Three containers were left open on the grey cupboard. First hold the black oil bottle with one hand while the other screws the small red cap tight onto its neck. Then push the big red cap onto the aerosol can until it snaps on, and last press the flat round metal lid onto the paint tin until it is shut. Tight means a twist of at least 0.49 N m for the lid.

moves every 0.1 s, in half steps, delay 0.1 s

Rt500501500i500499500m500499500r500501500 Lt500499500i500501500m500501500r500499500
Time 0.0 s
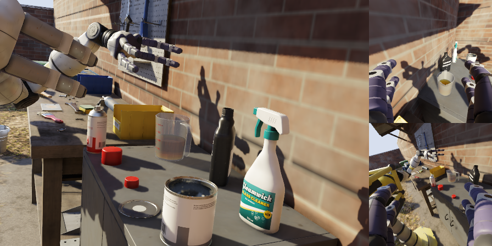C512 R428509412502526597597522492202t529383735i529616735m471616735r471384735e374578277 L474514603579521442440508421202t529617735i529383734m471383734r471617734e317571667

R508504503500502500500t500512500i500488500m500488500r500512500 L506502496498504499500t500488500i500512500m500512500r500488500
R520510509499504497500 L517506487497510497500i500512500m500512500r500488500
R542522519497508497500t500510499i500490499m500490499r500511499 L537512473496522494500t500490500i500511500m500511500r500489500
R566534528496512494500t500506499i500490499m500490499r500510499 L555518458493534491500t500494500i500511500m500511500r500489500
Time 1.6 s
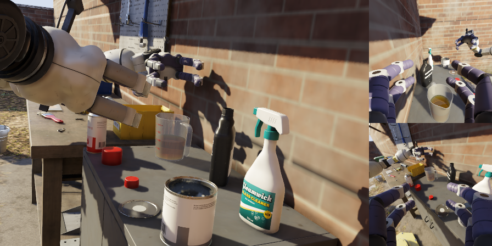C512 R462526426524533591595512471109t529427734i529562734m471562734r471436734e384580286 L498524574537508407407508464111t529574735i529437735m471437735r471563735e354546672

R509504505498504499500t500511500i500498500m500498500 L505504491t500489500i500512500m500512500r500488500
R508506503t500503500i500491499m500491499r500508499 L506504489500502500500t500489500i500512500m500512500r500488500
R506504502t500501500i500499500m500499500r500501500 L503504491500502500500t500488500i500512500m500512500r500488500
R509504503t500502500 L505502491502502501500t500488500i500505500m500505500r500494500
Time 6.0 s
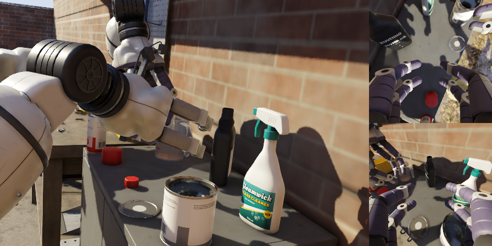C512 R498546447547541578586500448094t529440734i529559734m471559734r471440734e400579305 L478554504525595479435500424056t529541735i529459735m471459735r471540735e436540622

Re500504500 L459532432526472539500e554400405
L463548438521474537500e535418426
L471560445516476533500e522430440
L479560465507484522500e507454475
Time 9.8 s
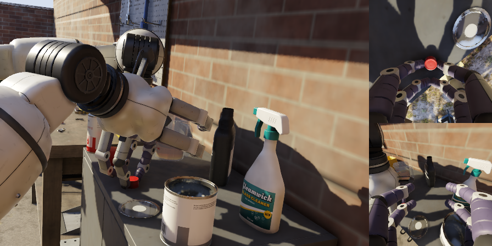C512 R498546447547541578585500448094t529440734i529559734m471559734r471440734e400579305 L466589487492600504458500409032t529529734i529471734m471490728r471510728e448514599

L521444507500482500500
L540430512500476500500
L558428517500472500500
L569430521500470500500e492458497
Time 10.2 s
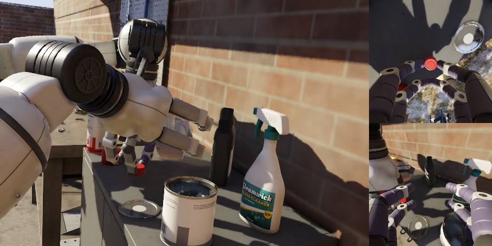C512 R498546447547541578585500448094t529440734i529559734m471559734r471440734e400579305 L470578489492600502470500405032t529529734i529471734m471490728r471510728e447509600

L573432522502470501500e487434495
L573432522502470501500e488436491
L573430522501470498500e487434489
L574432525501470496500e486434486
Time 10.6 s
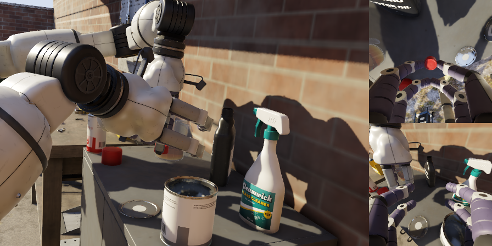C512 R498546447547541578585500448094t529440734i529559734m471559734r471440734e400580305 L485563493490599500492500400032t529529734i529471734m471490728r471510728e445498599

L575430523501470496500e487440483
R502500501 L571432521501472496500e485436476
R509506512 L571434521501472496500e486438474
R516514527 L573432522502470494500e484434467
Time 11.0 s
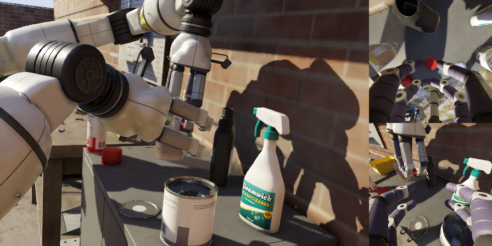C512 R498546447547541578585500448094t529440734i529559734m471559734r471440734e400580305 L501548498489599498515500401032t529529734i529471734m471490728r471510728e443485594

R530526551 L573434522502470494500e491444461
R541538570 L565440519502474494500e494460464
R545542580501502498500 L551456517502480494500e494466470
R544540578 L533472510501488496500e489466477
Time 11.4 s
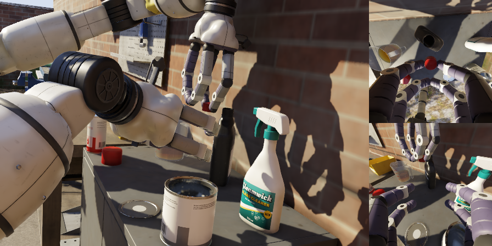C512 R504551457547541578586501449094t529440734i529560734m471560734r471440734e404581313 L516534503490599496535500406032t529529734i529471734m471490728r471510728e441474586

R533528557 L514486503e491476490
R521518537
R509508516 L500502500501500496500
R502504505 L499502502501500496500
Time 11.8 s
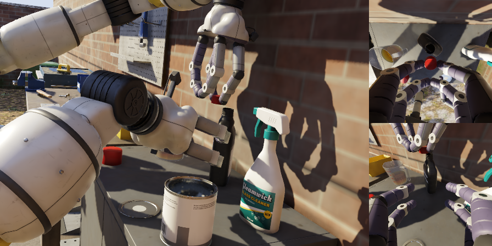C512 R512558470547541578586500448094t529440734i529559734m471560734r471440734e409583324 L520530504491600496540500409032t529529734i529471734m471490728r471510728e440470582

hold
R500500500
hold
hold
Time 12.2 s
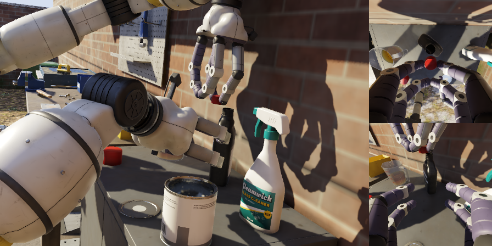C512 R512558471548541578585500448094t529440734i529559734m471560734r471440734e409583325 L520530504493600497541500409032t529529734i529471734m471490728r471510728e440470583

hold
R507504511
R515512524
R528524546
R537534562
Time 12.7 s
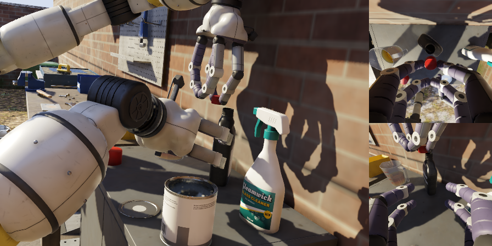C512 R514560474548541578585500448094t529440734i529559734m471560734r471440734e410583327 L520530504493600497540500409032t529529734i529471734m471490728r471510728e440470583

R544538571
R547538576t500505500i500495500m500495500r500505500
R544538573e518506573
R542536571t500505500i500495500m500495500r500505500e515508571
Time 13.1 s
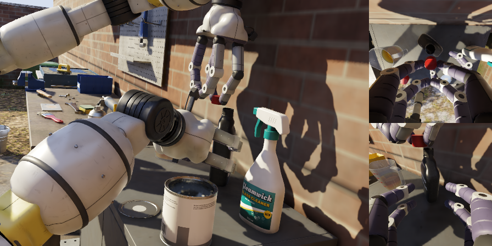C512 R524568490547541578586500449089t529443734i529557734m471557734r471443734e415583340 L520530504492600497540500409032t529529734i529471734m471490728r471510728e440470583

R539534563t500505500i500495500m500495500r500505500
R532528554t500510500i500490500m500490500r500510500
R524522540t500506499i500491499m500491499r500509499
R518514528t500503500i500496500m500496500r500504500
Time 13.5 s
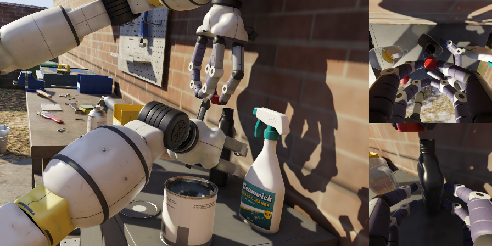C512 R532575503546541579586500449072t529452735i529549735m471549735r471451735e418583354 L520530504492600497540500409032t529529734i529471734m471490728r471510728e440470583

R510506514t500506499i500492499m500492499r500508499
R502502505t500515497i500480496m500480496r500520496
Rt500503499i500495499m500495499r500505499
Rt500509497i500489497m500486496r500511497
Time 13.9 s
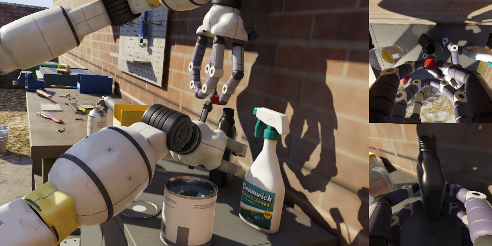C512 R533577506548541578585500448054t529457734i529537733m471540733r471463733e419583358 L520530504493600497540500409032t529529734i529471734m471490728r471510728e440470583

Rt500519495i500477493m500474492r500523493
Rt500524493i500471490m500468489r500530490
hold
hold
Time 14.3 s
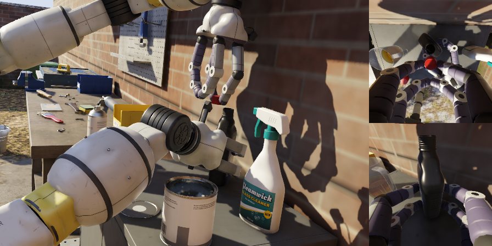C512 R533577506548541578585500448051t529459733i529535732m471538733r471465732e419583358 L520530504493600497540500409032t529529734i529471734m471490728r471510728e440470583

Rr500527490
hold
L504500501
L512500507
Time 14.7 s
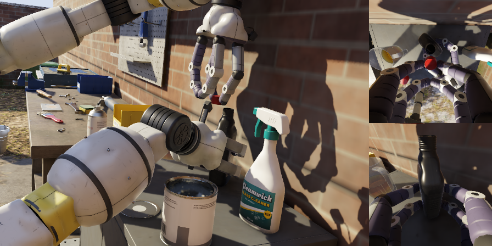C512 R533577506548541578585500448051t529459733i529535732m471538733r471465732e419583358 L521530504493600497540500409032t529529734i529471734m471490728r471510728e440470583

L526502511
L538506518
L538510518
L525512513
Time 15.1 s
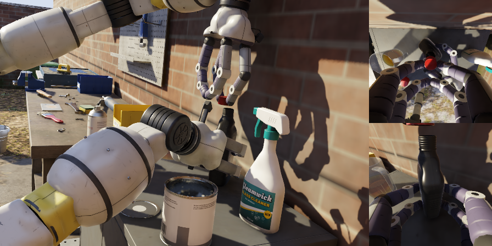C512 R533577506548541578585500448051t529459733i529535732m471538733r471465732e419583358 L527531507492600496540500409032t529529734i529471734m471490728r471510728e441472581

L512510507
hold
hold
hold
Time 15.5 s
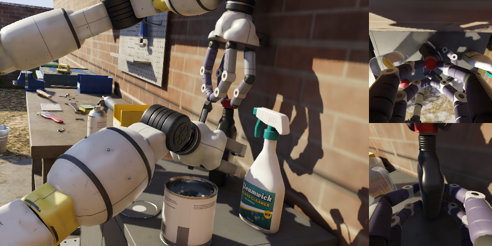C512 R533577506548541578585500448051t529459733i529535732m471538733r471465732e419583358 L529532508492600496540500409032t529529734i529471734m471490728r471510728e443473579

L500500500
L500506500
L500510500
L500512500
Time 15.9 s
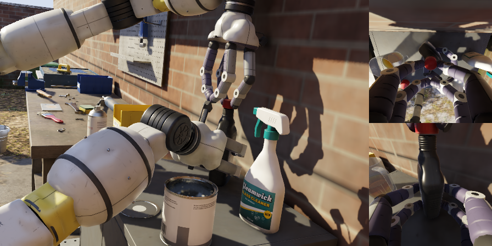C512 R533577506548541578585500448051t529459733i529535732m471538733r471465732e419583358 L529533508493600497540500409032t529529734i529471734m471490728r471510728e443473580

L500510500
L500500500
L500498500
hold
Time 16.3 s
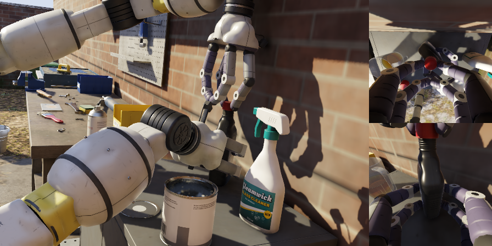C512 R534577506548541578585500448051t529459733i529535732m471538733r471465732e419583358 L529534508493600497540500409032t529529734i529471734m471490728r471510728e443474580

hold
R500500500 L500500500
hold
L498498499
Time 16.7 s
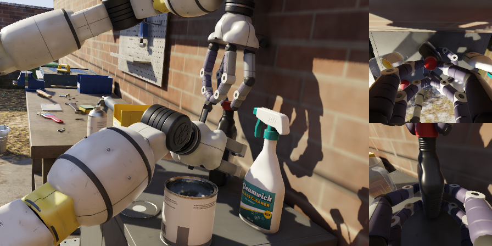C512 R534577506548541578585500448051t529459733i529535732m471538733r471465732e419583358 L529534508493600497540500409032t529529734i529471734m471490728r471510728e443474580

L498490499
L496480499
L479480488
L459486479
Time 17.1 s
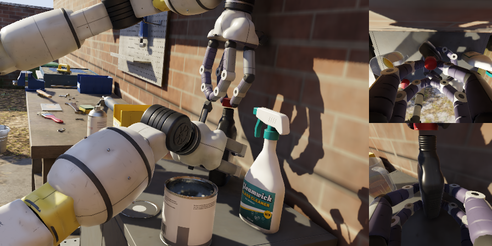C512 R533577506548541578585500448051t529459733i529535732m471538733r471465732e419583358 L528531508493600496541500409032t529529734i529471734m471490728r471510728e442473580

L456492480
L469496487
L485502495
L496502499
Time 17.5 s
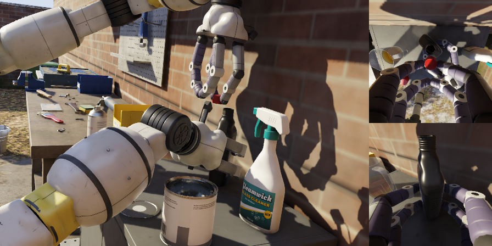C512 R533577506548541578585500448051t530459733i529535732m471538733r471465732e419583358 L521530504494600497540500409032t529529734i529471734m471490728r471510728e440471583

hold
hold
L500500500499500502500t500473489i499537485
hold
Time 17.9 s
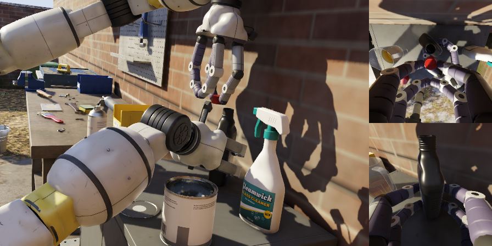C512 R533577506548541578585500448051t530459733i529535732m471538733r471465732e419583358 L520530504493600497540500409032t529529734i529471734m471490728r471510728e440471583

hold
L509502503
L520502509
L533506514e506502483
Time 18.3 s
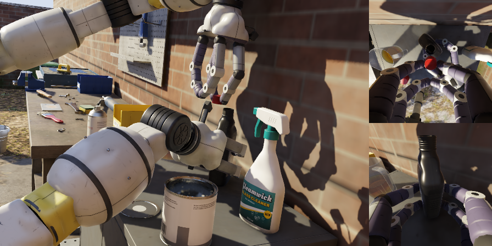C512 R533577506548541578585500448051t530459733i529535732m471538733r471465732e419583358 L522530505492600496540500409032t529529734i529471734m471490728r471510728e441472583

L540508519
L533510514i499537485
L521512507i499537485
L508508503i499537485
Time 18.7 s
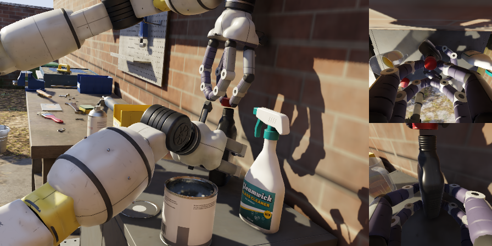C512 R533577506548541578585500448051t530459733i529535732m471538733r471465732e419583358 L529532508491600496540500409032t529529734i529471734m471490728r471510728e443473579

Li499537485
Li499537485
L500500500501500498500i499537485
Li499537485
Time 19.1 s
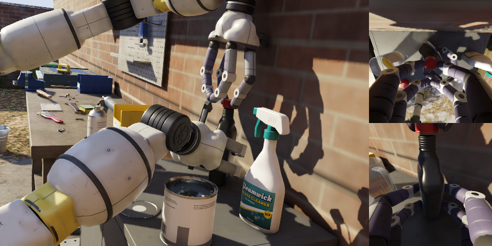C512 R533577506548541578585500448051t530459733i529535732m471538733r471465732e419583358 L529532508492600496541500409032t529529734i529471734m471490728r471510728e443474579

Li499537485
L500504500i499537485
L500508500i498537485
Ri500474492m500471491r500528490 L500512500i498537485
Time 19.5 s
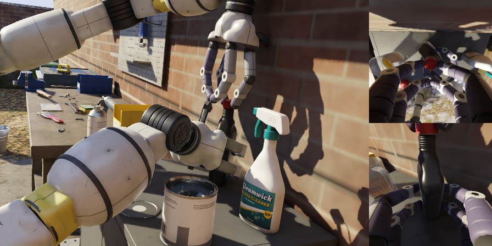C512 R533577506548541578585500448051t530459733i529535732m471538733r471465732e419583358 L529533508493600497540500409032t529529734i529471734m471490728r471510728e443474579

L500512500i498537485
L500512500i498537485
L500510500i498537485
L500510500i498537485
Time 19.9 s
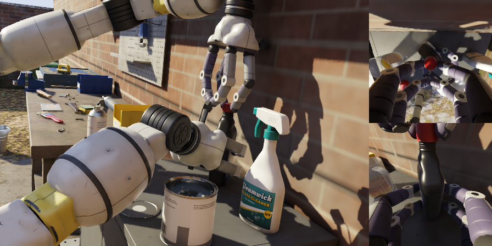C512 R533577506548541578585500448051t530459733i529535732m471538733r471465732e419583358 L529536508493600497540500409032t529529734i529471734m471490728r471510728e443475580

L500510500i498537485
Li498537485
Li498537485
Li498537485
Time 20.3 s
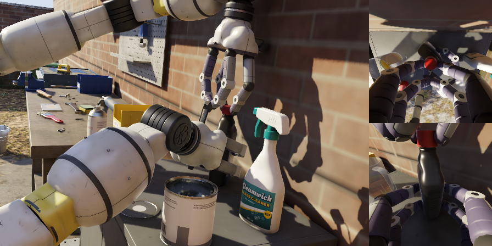C512 R533577506548541578585500448051t530459733i529535732m471538733r471465732e419583358 L529537508492600497540500409032t529529734i529471734m471490728r471510728e443476581

Li498537485
L500500500500502500500i498537485
L499502504500520500500i498537485
L497504509500544500500i498537485e502504501
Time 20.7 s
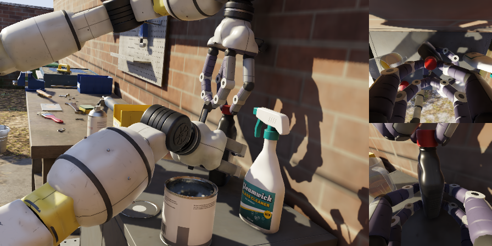C512 R533577506548541578585500448051t530459733i529535732m471538733r471465732e419583358 L529537508492600497538500408032t529529734i529471734m471490728r471510728e443476581

L498504516500570500500i498537485e504506499
L500500519500586500500i498537484e504508499
L503502520500592500500i498538484e506510500
L506502519502592501500i498538484e505510498
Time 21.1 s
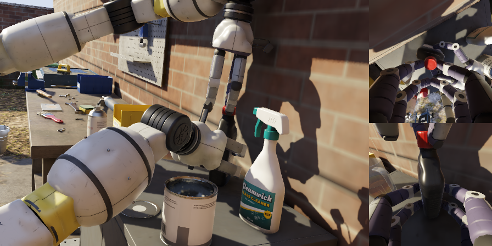C512 R534577506548541578585500448051t530459733i529536732m471538733r471465732e419583358 L529537512492600501484500401032t529529734i529471734m471490728r471510728e444477581

L511502517502592501500i498538484e506510494
L514502516502592501500i498538484e506510494
L515502512502590501500i498538484e503508497
L517502511500590500500t501474489i498538484e503506499
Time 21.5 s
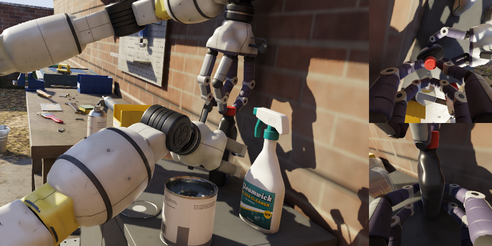C512 R534577506548540578585500448051t530459733i529536732m471538733r471465732e419583358 L531538516494600506424500435032t529529734i529471734m471490728r471510728e445480581

L519502505501590498500i498538484e504506499
L521502501501594498500i498537484e504508499
L522502499503596499500i498538484e502508501
L521502495503594499500i498538484e502508501
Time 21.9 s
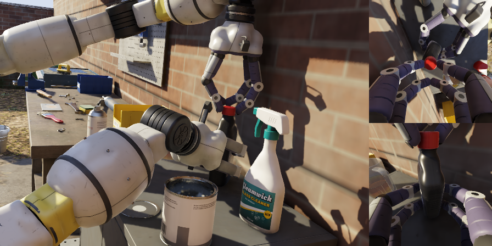C512 R533577505548540578585500447051t530459733i529536732m471538733r471465732e419583358 L536538518500600508400500499032t530529734i529471734m471490728r471510728e446481582

L520502490501596498500i498538484e507508498
L520502486500594500500i498538484e502510501
L517502483500594500500i498538484e502508501
L513502481501594498500i498538484e503510503
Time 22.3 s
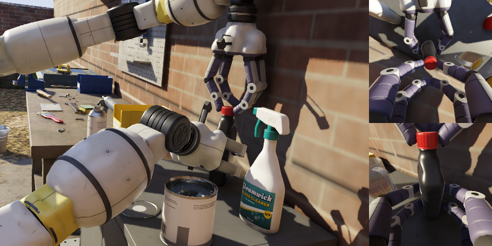C512 R533577506548540578585500448051t530459733i529536732m471538733r471465732e418583358 L540538516505600506425499567032t530529734i529471734m471490728r471510728e447483582

L510502478499594497500i498538484e504512506
L506502477499594497500i498538484e504512506
L503502475498594499500i498538484e502512505
L498502476500592500500i498538484e503512503
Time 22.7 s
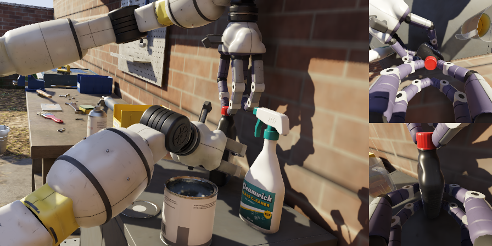C512 R533577506548540578585499448051t530459733i529535732m471538733r471465732e418583358 L543538512508600501488500599032t530529734i529471734m471490728r471510728e447486582

L494502476500592500500i498538484e503512503
L492500480498580499500i498538484e502512505
L491500484498568499500i498538484e502512505
L491500488498554499500i498538484e503508503
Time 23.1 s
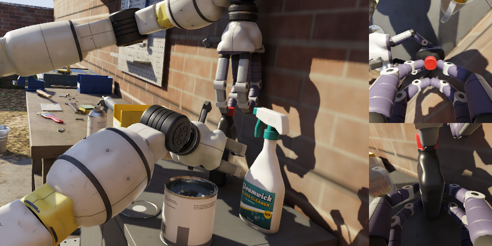C512 R533577506548540578585499448051t529459733i529535732m471538733r471465732e419583358 L542538507507600496551500586032t530529734i529471734m471490728r471510728e448488582

R500500500 L491500488500542500500i498538484e502506501
L493500491500532500500i498538484e499504502
L494500494499526502500i498537484
L495502496499522502500i499537484
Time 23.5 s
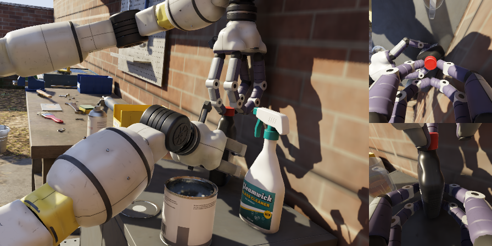C512 R533577506548540578585499448051t529459733i529535732m471538733r471465732e419583358 L540538505506600494575499566032t530529734i529471734m471490728r471510728e449489583

L495502496499522502500i499538484
L494500498500522500500i499538484
L494502498500522500500i499538484
L495502496499524502500
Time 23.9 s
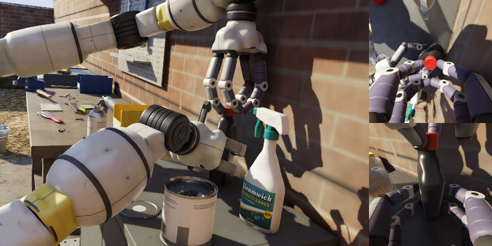C512 R533577506549540577585499447051t529459733i529535732m471538733r471465732e419583358 L539538505505600493585499552033t531529734i529471734m471490728r471510728e449490582

L495502496499524502500
L494502498500518500500
L494500498500512500500
R500500500500500500500 L500500500500500500500
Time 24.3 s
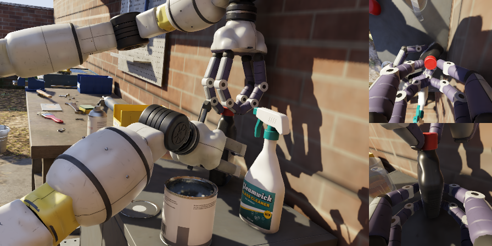C512 R533577506549541577585499447051t530459733i529535732m471538733r471465732e419583358 L538538504504600492592500540032t531529734i529471734m471490728r471510728e449491582

hold
Rr500529489
hold
hold
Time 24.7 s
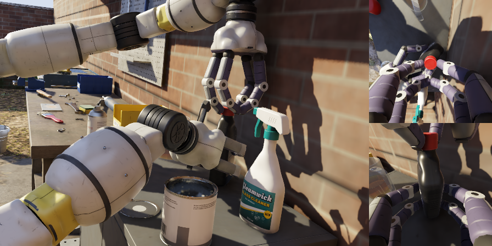C512 R534577506550541576584498446051t530459733i529535732m471538733r471465732e418583358 L539538504504600493591500541032t531529734i529471734m471490728r471510728e449491582

L496502499500512500500
L494502498500520500500
L496502499500514500500
hold
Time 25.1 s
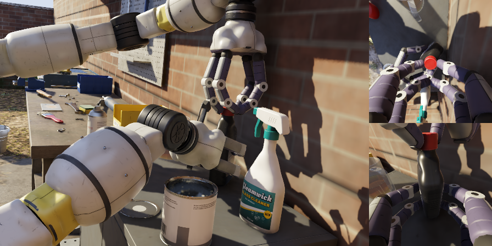C512 R534577506550541576584498446050t530459733i529535732m471538733r471465732e419583358 L538538504504600492594499534032t532529734i529471734m471490728r471510728e449492582

hold
L498502499499510502500
L496502501499514502500
L496502499500510500500t498474490i501538484
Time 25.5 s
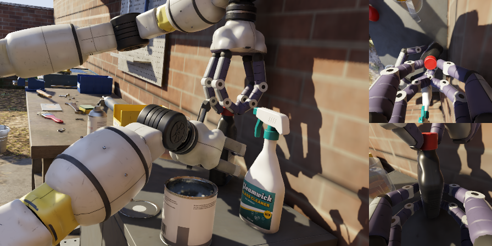C512 R534577506550541576584499446050t530459733i529535732m471538733r471464732e418583358 L538538504503600492595500530032t532529734i529471734m471490728r471510728e450492582

L498502499i502538484
Li502538484
Li502538484
L498502499500504500500i502538484
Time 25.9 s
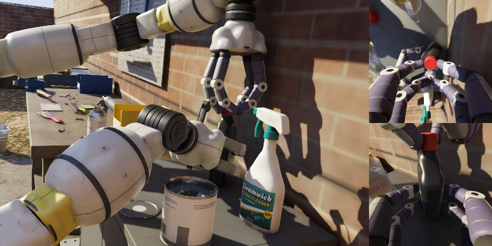C512 R534577506550540576584499446050t530459733i529535732m471538733r471465732e418583358 L538538504503600492596499529032t531528734i529471734m471490728r471510728e450492582

L498502499500510500500i502538484
L498502499499514502500t498474490i502538484
L498502499i503538484
Li503538484
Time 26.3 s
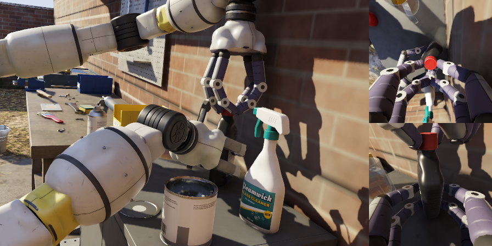C512 R534577506550541576584499445050t530459733i529535732m471538733r471464732e418583358 L537538504502600492597500524032t531528734i529471734m471490728r471510728e450492582

Li503538484
L498502499i503538484
Rt500517495i500481494m500479494r500522492 Lt498480493i502529489m500513494r500487494
Rt500506499i500493499m500493499r500508498 Lt499493498i501510497m500504498r500496498
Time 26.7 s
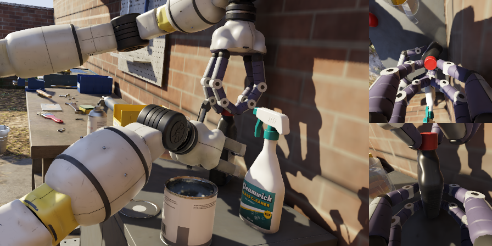C512 R534577506550541576584499445050t530459733i529535732m471538733r471464732e418583358 L537538504502600492597500524032t531529734i529471734m471490728r471510728e450492582

Rt500499500i500501500m500501500r500499500 Lt500501500i500499500m500499500r500501500
Rt500497500i500503500m500503500r500497500 Lt500503500i500497500m500497500r500503500
Rt500496500i500504500m500504500r500496500 Lt500504500i500495500m500496500r500504500
Rt500491500i500514501m500511501r500487501 Lt499509500i500491500m500482504r500518504
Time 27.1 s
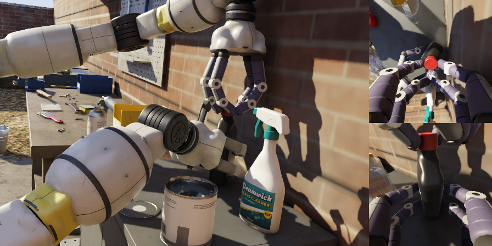C512 R534576506550541577584499446057t530455734i529538733m471541733r471461733e419583358 L537538504502600492597500523038t531532734i529469735m471488728r471513728e450493582

Ri500514501m500511501 Lt499510500i500494500m500479505r500520505
Rt500496500i500510501m500508501r500491501 Lt498508500m500482505r500518505
R499498497t500496501i500507501m500507501r500492501 L500498500t499505500i500496500m500486503r500514503
R495490492t500496501i500506501m500506501 L500492500499490497500t500513500i500484500m500479502r500522502
